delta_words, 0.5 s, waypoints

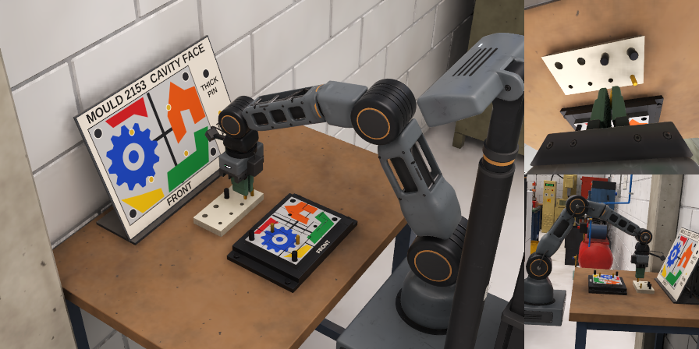R -67 1094 1359, 0 100 0, 59 0 81, 6. Base. Camera 1165, -1 62 79, 100 2 0

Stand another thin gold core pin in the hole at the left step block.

R right 107 up 6 near 66 close 6 B500500500
